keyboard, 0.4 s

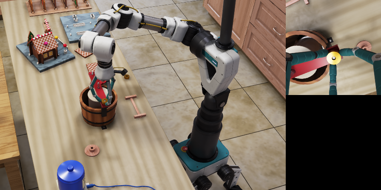R -91 1240 1300, 0 100 0, -55 0 -84, 27, tips 0 -18 199, 17 10 200, -18 9 199. Base. Camera 1435, 4 68 73, 100 -6 0

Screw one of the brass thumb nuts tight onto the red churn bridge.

> q2 x18 thumb 0 9 -4 index -14 -8 -6 middle 14 -7 -5
